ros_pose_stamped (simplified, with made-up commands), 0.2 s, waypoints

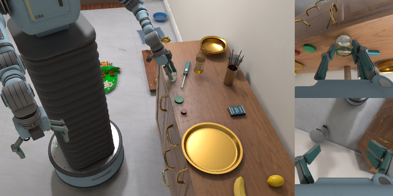R 553 -212 303, 0 0 -100, 0 100 0, 120. L 268 481 54, 28 33 -90, -76 65 0, 46. Camera 1111 -182 1022, -58 35 -74, 52 85 0
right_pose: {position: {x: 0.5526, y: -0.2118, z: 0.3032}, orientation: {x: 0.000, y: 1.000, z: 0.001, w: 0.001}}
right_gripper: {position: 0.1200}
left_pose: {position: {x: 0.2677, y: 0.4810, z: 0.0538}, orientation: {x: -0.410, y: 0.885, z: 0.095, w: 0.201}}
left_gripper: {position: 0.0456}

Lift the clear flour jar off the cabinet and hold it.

right_pose: {position: {x: 0.5525, y: -0.2120, z: 0.3033}, orientation: {x: 0.000, y: 1.000, z: 0.001, w: 0.001}}
left_pose: {position: {x: 0.2679, y: 0.4812, z: 0.0540}, orientation: {x: -0.410, y: 0.885, z: 0.095, w: 0.201}}
left_gripper: {position: 0.0408}
